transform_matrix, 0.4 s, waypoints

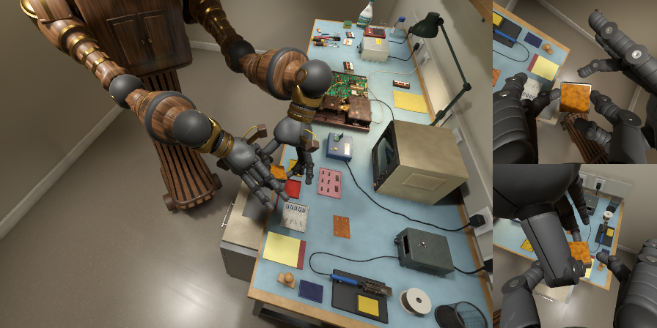R 788 125 1232, 34 67 -66, 92 -37 10, 68, tips 0 -44 145, 23 101 131, 0 42 147, -23 101 131. L 800 141 1231, 23 -41 -88, -39 -87 31, 42, tips 0 32 145, 23 -79 145, 0 -28 146, -23 -80 145. Camera 1060 -103 1713, -53 30 -79, 49 87 0
right matrix: 0.178 0.924 0.339 0.788 0.648 -0.369 0.666 0.125 0.740 0.101 -0.665 1.232; gripper: 0.068; thumb: 0.000 -0.044 0.145; index: 0.023 0.101 0.131; middle: 0.000 0.042 0.147; ring: -0.023 0.101 0.131
left matrix: 0.894 -0.386 0.229 0.800 -0.270 -0.870 -0.412 0.141 0.359 0.307 -0.882 1.231; gripper: 0.042; thumb: 0.000 0.032 0.145; index: 0.023 -0.079 0.145; middle: 0.000 -0.028 0.146; ring: -0.023 -0.080 0.145

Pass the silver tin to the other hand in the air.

right matrix: 0.175 0.923 0.343 0.790 0.649 -0.370 0.665 0.122 0.740 0.106 -0.664 1.231; index: 0.023 0.102 0.129; ring: -0.023 0.102 0.129
left matrix: 0.893 -0.386 0.229 0.800 -0.271 -0.870 -0.411 0.137 0.359 0.305 -0.882 1.231; gripper: 0.028; thumb: 0.000 0.017 0.141; index: 0.023 -0.079 0.144; middle: 0.000 -0.009 0.140; ring: -0.023 -0.079 0.145
